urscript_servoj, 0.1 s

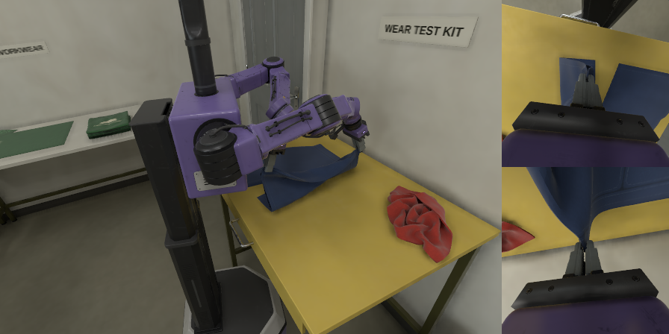R joints 98 -19 56 44 -60 -61 65, 632 143 962, 43 12 -90, -27 96 0, 9. L joints 100 34 77 138 -52 -85 141, 223 41 988, -24 -8 -97, -28 96 -1, 3. Torso joints 802. Base. Camera 90 -753 1502, 7 84 -53, 99 -14 -8
servoj([1.7172, -0.3246, 0.9689, 0.7700, -1.0533, -1.0669, 1.1336]) # right
rq_move(232) # right
servoj([1.7427, 0.5860, 1.3395, 2.4162, -0.9158, -1.4776, 2.4630]) # left
rq_move(248) # left
set_torso([0.802])
set_base([0.000, 0.000, 0.0000])

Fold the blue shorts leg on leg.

servoj([1.7155, -0.3621, 0.9806, 0.7251, -1.0407, -1.0873, 1.1351]) # right
rq_move(239) # right
servoj([1.7513, 0.6945, 1.3543, 2.4556, -0.8338, -1.5168, 2.4047]) # left
rq_move(251) # left
set_base([0.000, 0.000, 0.0003])
